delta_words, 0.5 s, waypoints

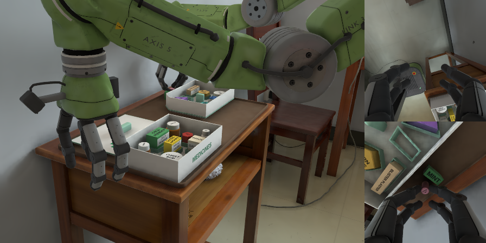R -33 366 1247, -5 98 17, -96 0 -30, 14, tips 18 -15 147, 18 15 147, -18 15 146, -18 -14 146. L -133 275 495, 0 100 0, -65 0 76, 64, tips 18 40 147, 18 -40 147, -18 -40 146, -18 40 146. Base. Camera 405, 1 37 93, 100 -2 0

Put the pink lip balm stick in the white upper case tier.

R right 2 up 33 near 4 ccw 1 close 14t500509496i500488495m500489496r500510496 L right 0t500500500m500500500r500500500 B500500500
